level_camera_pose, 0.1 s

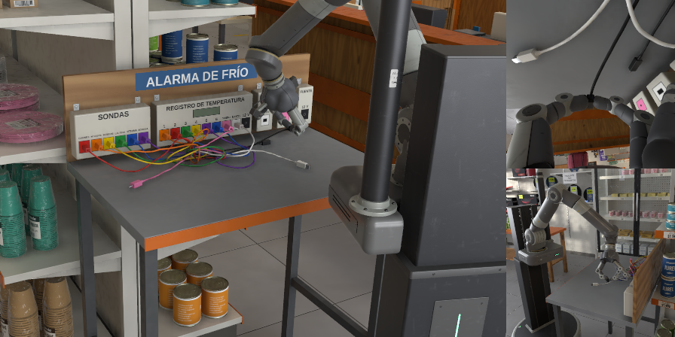R 138 610 1897, 34 86 37, -58 -12 80, 6, tips 0 -16 157, 30 125 157, 0 14 159, -30 126 156. Camera 687, 2 36 93, 100 -4 0
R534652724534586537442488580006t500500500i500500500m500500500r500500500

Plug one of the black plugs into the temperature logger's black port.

R532649722515586548418483555000t500520487m500467475r500501500
